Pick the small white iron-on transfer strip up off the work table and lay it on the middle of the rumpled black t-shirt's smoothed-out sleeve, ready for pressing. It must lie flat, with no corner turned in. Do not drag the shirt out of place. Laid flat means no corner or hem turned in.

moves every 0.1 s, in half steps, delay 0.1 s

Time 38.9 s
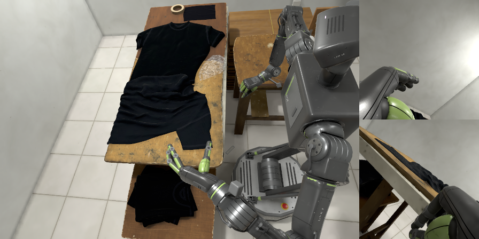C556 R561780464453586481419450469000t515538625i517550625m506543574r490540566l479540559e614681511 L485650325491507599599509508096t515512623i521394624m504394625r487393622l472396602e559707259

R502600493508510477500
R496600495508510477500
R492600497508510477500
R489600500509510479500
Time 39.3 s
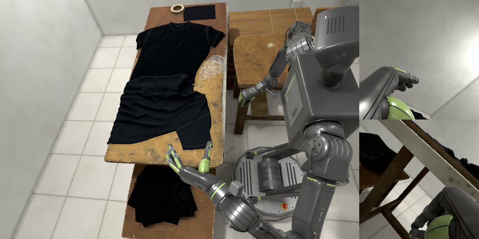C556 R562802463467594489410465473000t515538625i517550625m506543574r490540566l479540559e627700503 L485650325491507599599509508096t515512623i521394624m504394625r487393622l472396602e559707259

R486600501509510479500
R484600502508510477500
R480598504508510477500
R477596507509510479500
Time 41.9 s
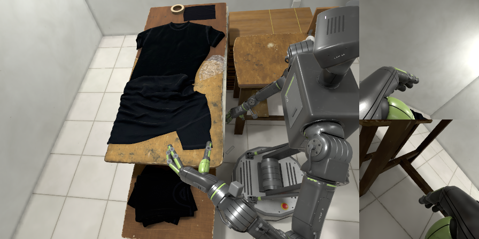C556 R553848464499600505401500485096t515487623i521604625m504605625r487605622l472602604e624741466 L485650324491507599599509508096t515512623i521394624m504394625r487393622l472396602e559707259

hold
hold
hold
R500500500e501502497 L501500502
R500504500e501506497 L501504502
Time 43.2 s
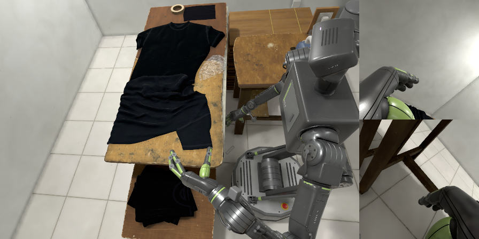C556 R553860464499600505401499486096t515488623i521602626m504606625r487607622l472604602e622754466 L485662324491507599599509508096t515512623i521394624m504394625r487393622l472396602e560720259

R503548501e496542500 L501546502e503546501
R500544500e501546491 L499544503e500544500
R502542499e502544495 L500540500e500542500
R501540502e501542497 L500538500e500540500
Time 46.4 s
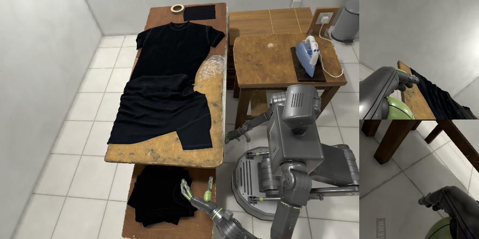C556 R553932464499600505401499485096t515488623i521602625m504606625r487607622l472604602e622824466 L485734324491507599599509508096t515512623i521394624m504394625r487393622l472396602e560791259

R500542500e498540505 L499540503e500540500
R498542501e501544497 L498542501e500542500
R500538500e506542498 L498538501e497540499
R500532500e510542494 L498532501e497536497
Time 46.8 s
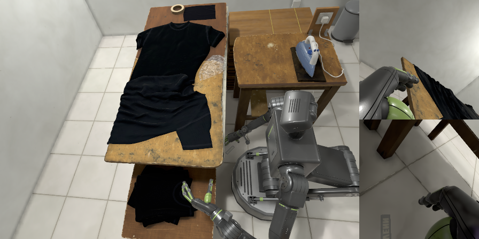C556 R553941464499600505401499485096t515488623i521602625m504606625r487607622l472604602e622833467 L485743324491507599599509508096t515512623i521394624m504394625r487393622l472396602e560800259

R500526500e513538489 L498526501e497528497
R502520499e508526493 L498520501e497522499
R500512500e502514499 L498512501e500514500
Re498506501 L498508501
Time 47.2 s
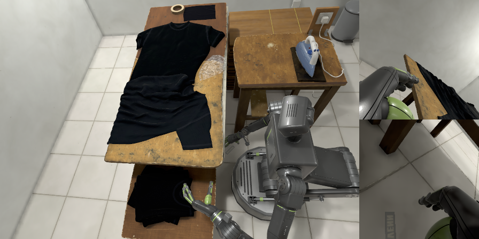C556 R554947465499600505401499486096t515488623i521602625m504606625r487607622l472604602e624841465 L485749324491507599599509508096t515512623i521394624m504394625r487393622l472396602e559806259

hold
R500502500
hold
hold
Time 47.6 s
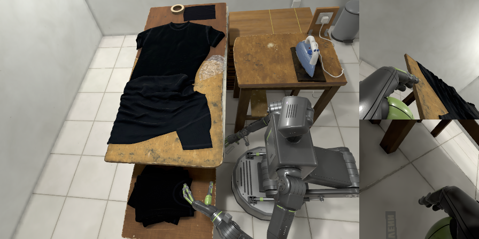C556 R554948464499600505401500485096t515488623i521602625m504606625r487607622l472604602e624841466 L485750324491507599599509508096t515512623i521394624m504394625r487393622l472396602e559807259

L499500503
hold
hold
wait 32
R497496503503492501500t500509501i500496500m500494500r500495500l500497502e497498510
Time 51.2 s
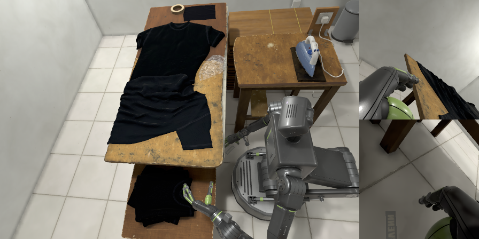C556 R554948465499600505401499485096t515488623i521603625m504606625r487607622l472604602e623841466 L485750324491507599599509508096t515512623i521394624m504394625r487393622l472396602e560807259

R492494507505482502500i500496500
R490498513508474503500t500507501m500494500l500497502
R490504513510470504500i500502499m500495501r500496500l500496502
R493514505510468504500i500504498m500496500r500496500
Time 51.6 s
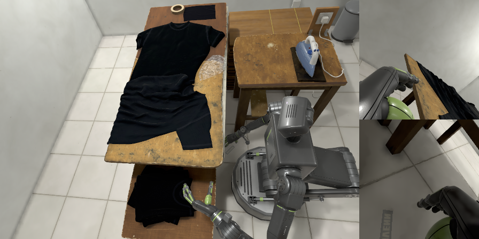C556 R552948467496600509404498472086t515497624i521595627m504600625r487602622l472601604e622841467 L485750324491507599599509508096t515512623i521394624m504394625r487393622l472396602e559807259

R496520500510466504500i500504498r500496500
R500524494511466506500t500504501i500507498m499500500
R504526494511468506500t500509501i500504499m500499500
R504524494510470504500t500499500i500499499m499500500
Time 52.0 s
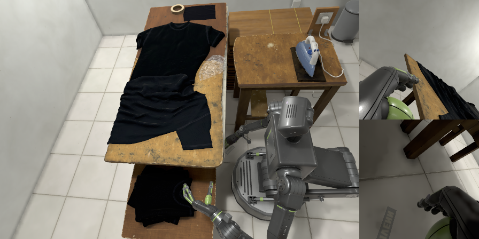C556 R551952466487598515416497446082t515500625i521597627m504597625r487598622l472598606e617846458 L485750324491507599599509508096t515512623i521394624m504394625r487393622l472396602e559807259

R502522495510472504500t500497500i500498499m500499500
R502522495508478503500i500501498
R502520495505484502500
R500512496
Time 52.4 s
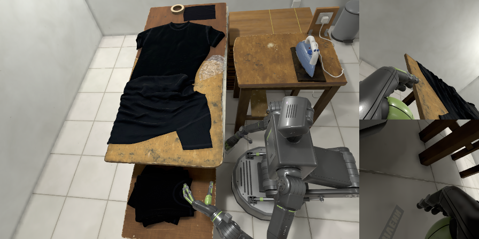C556 R551957465482597517425498434083t515497625i521594627m504596625r487598622l472598606e612848456 L485750324491507599599509508096t515512623i521394624m504394625r487393622l472396602e559807259

Rm500501500
hold
R501500502
R501502502 L498500501
R500510500e500510500 L498510501e500510500
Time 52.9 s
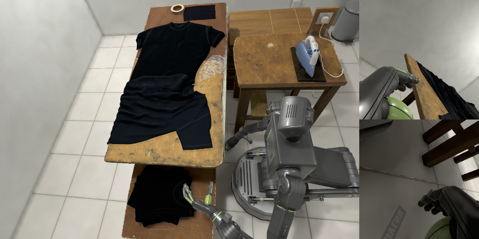C556 R551958465481597518427498432085t515497625i521597625m504597625r487598622l472598606e609848456 L485750324491507599599509508096t515512623i521394624m504394625r487393622l472396602e559807259

R500526500e502526499 L498526501e500526500
R500538500e502540499 L499538503e498538501
R500538500e503540501 L499536503e498538501
R500530500e503532501 L498528501e497530499
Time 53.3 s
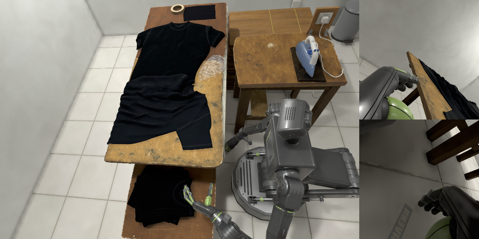C556 R551964465481597518427498432085t515497625i521597625m504597625r487598622l472598606e609853455 L485756324491507599599509508096t515512623i521394624m504394625r487393622l472396602e560812259

R501516502e503516501 L498514501
Re500504500
hold
hold
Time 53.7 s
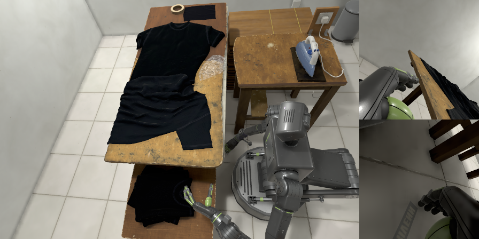C556 R551967465482597518427498432085t515497625i521597625m504597625r487598622l472598606e610857456 L485759324491507599599509508096t515512623i521394624m504394625r487393622l472396602e559816259

hold
R499508496502500499500
R500516494
R498516494
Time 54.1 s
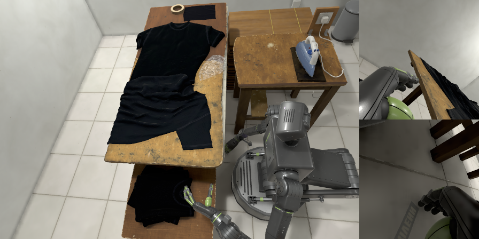C556 R551968464482597519427499432085t515497625i521597625m504597625r487598622l472598606e609857455 L485759324491507599599509508096t515512623i521394624m504394625r487393622l472396602e559816259

R499512498
R500506500
hold
hold
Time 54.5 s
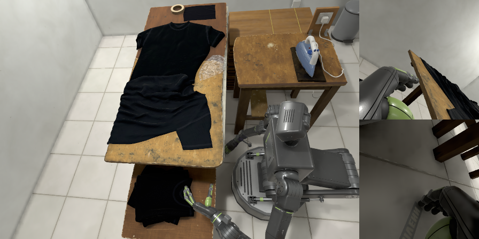C556 R551970464482597519427499432085t515497625i521597625m504597625r487598622l472598606e605858454 L485759324491507599599509508096t515512623i521394624m504394625r487393622l472396602e559816259

hold
hold
R500502500
R500504500
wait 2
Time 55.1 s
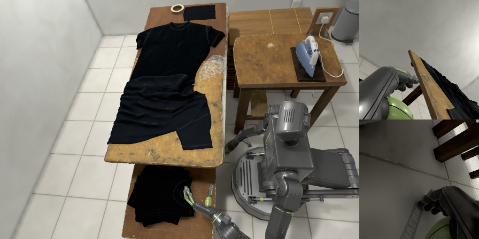C556 R551971464482597519427499432085t515497625i521597625m504597625r487598622l472598606e604858454 L485759324491507599599509508096t515512623i521394624m504394625r487393622l472396602e559816259

R500502500
hold
R500504500
hold
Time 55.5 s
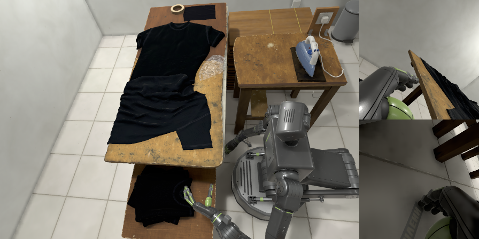C556 R551971464482597518427499432086t515497625i520597625m504597625r487598622l472598606e603858454 L485759324491507599599509508096t515512623i521394624m504394625r487393622l472396602e559816259

Ri501500501
Rt501501500
hold
Ri501500500
R500502500501500497500t501505500i501492500m500495500r500496500l501494503
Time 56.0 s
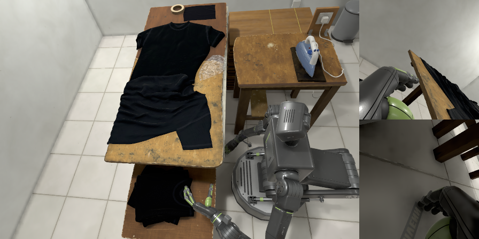C556 R551970464481597518427499432086t515496624i521597626m504597625r487598622l472598606e603858454 L485759324491507599599509508096t515512623i521394624m504394625r487393622l472396602e559816259

Rt500505500
Rt500505500i500497500m500495500r500496500l501494503
Rt500505500i500495500m500495500r500496500
Rt500505500r500496500
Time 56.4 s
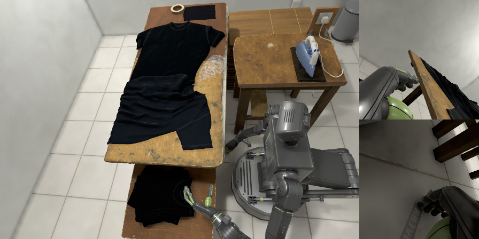C556 R551970464482597518427499432078t515501624i521594625m504592625r487594622l473593608e603858454 L485759324491507599599509508096t515512623i521394624m504394625r487393622l472396602e559816259

Rr500496500
Rt500502500i500499500
Rt501507501i500495501m500498500
Rt501513501i500492501m500496500
R503504501t501516500i500490501m500496500
